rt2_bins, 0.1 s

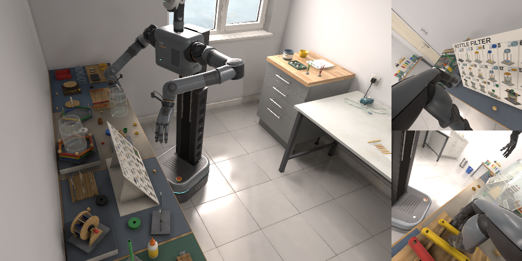R 267 -374 22, 0 -1 -100, 25 97 -1, 19, tips 17 29 123, 25 64 125, 6 65 124, -13 40 67. L 544 341 272, 0 1 -100, -87 -50 0, 96, tips 17 13 122, 29 -106 123, 6 -107 125, -18 -107 121. Base. Camera 1332 1136 1143, -64 -47 -61, -63 78 6

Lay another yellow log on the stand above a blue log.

0 128 128 128 128 128 128 227 128 130 128 128 126 128 128 126 128 128 128 128 128 128 128 128 128 128 0 128 128 128 128 128 128 128 128 128 128 128 128 128 128 128
